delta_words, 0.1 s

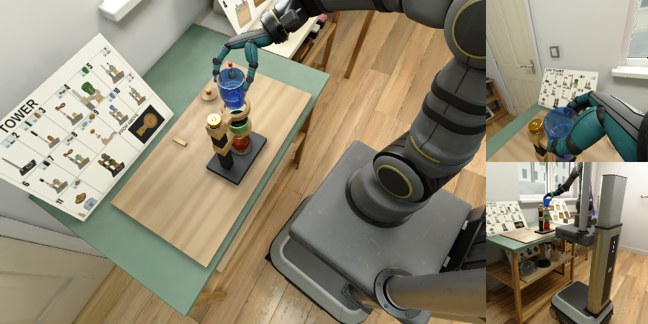R -55 427 393, -31 67 -68, -91 0 42, 52, tips 13 8 105, 18 71 105, 4 72 105. Base. Camera 1486, -7 90 43, 100 8 0

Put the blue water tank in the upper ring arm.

R down 4 near 1 tipaway 0 close 14t502520497i500486499m500493499 B500500500
